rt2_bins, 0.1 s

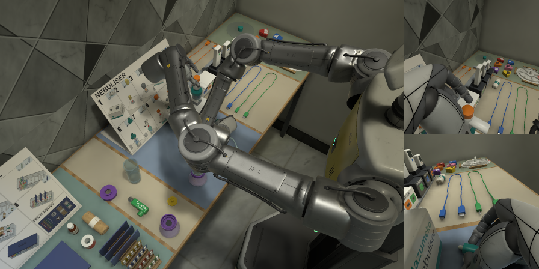R 545 -273 824, 54 -40 -74, -61 -80 0, 3, tips 17 36 122, 19 64 124, 7 47 80, -11 44 71. L 639 -243 1096, -56 -29 -78, -46 89 0, 38, tips 13 -14 134, 16 -89 136, 7 -47 80, -11 -44 72. Base. Camera 331 572 1915, 19 -56 -81, -94 -35 2

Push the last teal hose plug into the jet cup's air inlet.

0 128 128 128 128 128 128 255 128 132 127 129 124 126 128 128 127 128 128 127 128 128 128 128 128 128 162 128 128 128 128 128 128 128 128 128 128 128 128 128 128 128
